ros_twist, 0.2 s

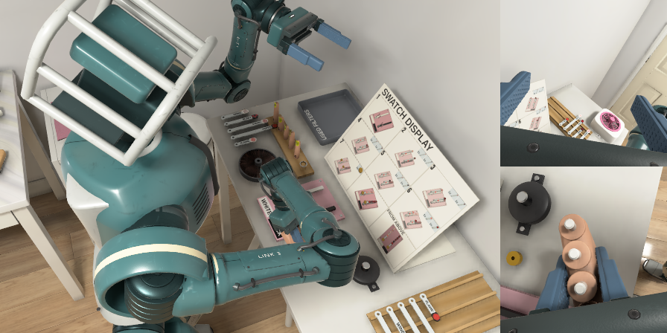R 372 9 892, 33 -41 -85, -78 -62 0, 27. L 421 184 1326, 70 -70 -16, -68 -71 17, 110. Base. Camera 147 -567 1930, 9 62 -78, 99 -14 0

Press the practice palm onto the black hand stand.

right_twist: {linear: {x: 0.004, y: -0.002, z: 0.096}, angular: {x: 0.00, y: 0.00, z: 0.13}}
right_gripper: {position: 0.000}
left_twist: {linear: {x: 0.000, y: 0.000, z: 0.000}, angular: {x: 0.00, y: 0.00, z: 0.00}}
left_gripper: {position: 0.110}
cmd_vel: {linear: {x: 0.000, y: 0.000}, angular: {z: 0.00}}
